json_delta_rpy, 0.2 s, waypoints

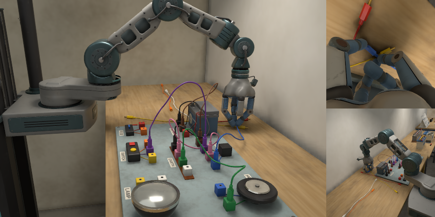R 674 -128 875, -2 -10 -100, -22 -97 10, 9, tips 0 -51 158, 4 0 156, 0 -23 109, -12 0 159. Base. Camera 250 -1026 1247, 16 93 -32, 99 -17 1

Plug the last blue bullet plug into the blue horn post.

{"arm": {"position": {"x": -1.2, "y": -0.8, "z": -3.9}, "rotation": {"roll": -0.4, "pitch": 0.4, "yaw": 0.1}, "thumb": {"thumb_x": 0.0, "thumb_y": 0.0, "thumb_z": 1.0}, "index": {"index_x": 2.2, "index_y": 0.0, "index_z": 1.0}, "middle": {"middle_x": 0.0, "middle_y": -0.2, "middle_z": 0.5}, "ring": {"ring_x": 4.4, "ring_y": 0.0, "ring_z": -2.9}}, "base": {"forward": 0.1, "left": 0.0, "turn_left": 0.0}}
